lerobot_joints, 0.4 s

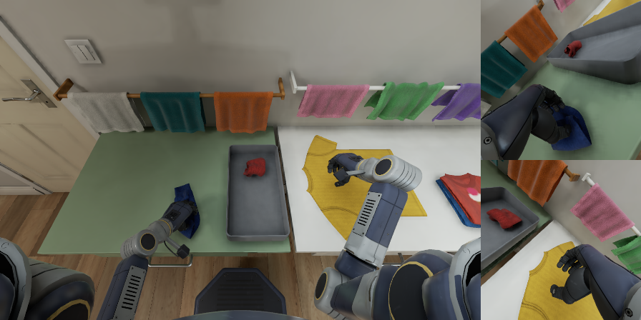R joints 27 9 2 107 20 -85 -31, 443 -324 972, 0 0 -100, 100 9 0, 37, tips 15 21 124, 21 73 125, 4 73 125, -13 73 122, -28 76 109. L joints -12 -30 16 104 43 -36 -48, 342 185 836, 16 -7 -98, -91 38 -18, 36, tips 15 -21 124, 21 -72 126, 4 -72 125, -13 -72 121, -28 -75 109. Torso joints 709. Base. Head 0 55. Camera 104 -1 1559, 57 0 -82, 0 -100 0
{"right_j1.pos": 27.0, "right_j2.pos": 8.7, "right_j3.pos": 2.2, "right_j4.pos": 107.5, "right_j5.pos": 19.5, "right_j6.pos": -84.6, "right_j7.pos": -30.6, "right_grip.pos": 38, "right_thumb_x.pos": 14.8, "right_thumb_y.pos": 20.9, "right_thumb_z.pos": 124.4, "right_index_x.pos": 21.2, "right_index_y.pos": 72.9, "right_index_z.pos": 125.2, "right_middle_x.pos": 3.9, "right_middle_y.pos": 72.6, "right_middle_z.pos": 125.1, "right_ring_x.pos": -12.7, "right_ring_y.pos": 73.1, "right_ring_z.pos": 121.7, "right_little_x.pos": -27.7, "right_little_y.pos": 75.6, "right_little_z.pos": 109.3, "left_j1.pos": -12.2, "left_j2.pos": -29.9, "left_j3.pos": 16.2, "left_j4.pos": 103.6, "left_j5.pos": 43.4, "left_j6.pos": -36.0, "left_j7.pos": -48.5, "left_grip.pos": 37, "left_thumb_x.pos": 14.8, "left_thumb_y.pos": -21.1, "left_thumb_z.pos": 124.4, "left_index_x.pos": 20.9, "left_index_y.pos": -71.7, "left_index_z.pos": 125.7, "left_middle_x.pos": 4.3, "left_middle_y.pos": -71.7, "left_middle_z.pos": 125.4, "left_ring_x.pos": -12.8, "left_ring_y.pos": -72.2, "left_ring_z.pos": 121.4, "left_little_x.pos": -27.5, "left_little_y.pos": -74.6, "left_little_z.pos": 109.5, "t1.pos": 708.7, "forward.pos": 0.0, "left.pos": 0.0, "turn_left.pos": 0.0, "pan.pos": 0.0, "tilt.pos": 55.0}

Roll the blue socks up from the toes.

{"right_j1.pos": 27.1, "right_j2.pos": 8.8, "right_j3.pos": 2.2, "right_j4.pos": 107.5, "right_j5.pos": 19.6, "right_j6.pos": -84.7, "right_j7.pos": -30.5, "right_grip.pos": 39, "right_thumb_x.pos": 14.9, "right_thumb_y.pos": 20.8, "right_thumb_z.pos": 124.4, "right_index_x.pos": 21.1, "right_index_y.pos": 72.2, "right_index_z.pos": 125.1, "right_middle_x.pos": 4.0, "right_middle_y.pos": 72.6, "right_middle_z.pos": 125.1, "right_ring_x.pos": -12.6, "right_ring_y.pos": 73.2, "right_ring_z.pos": 121.7, "right_little_x.pos": -27.6, "right_little_y.pos": 75.0, "right_little_z.pos": 109.3, "left_j1.pos": -13.1, "left_j2.pos": -32.2, "left_j3.pos": 16.7, "left_j4.pos": 106.3, "left_j5.pos": 43.4, "left_j6.pos": -35.1, "left_j7.pos": -46.9, "left_grip.pos": 46, "left_thumb_x.pos": 14.8, "left_thumb_y.pos": -16.5, "left_thumb_z.pos": 124.4, "left_index_x.pos": 21.0, "left_index_y.pos": -75.3, "left_index_z.pos": 125.8, "left_middle_x.pos": 4.3, "left_middle_y.pos": -75.2, "left_middle_z.pos": 125.5, "left_ring_x.pos": -12.8, "left_ring_y.pos": -75.7, "left_ring_z.pos": 121.4, "left_little_x.pos": -27.6, "left_little_y.pos": -78.0, "left_little_z.pos": 109.5, "t1.pos": 708.1, "forward.pos": 0.0, "left.pos": 0.1, "turn_left.pos": 0.0, "pan.pos": 0.0, "tilt.pos": 55.0}
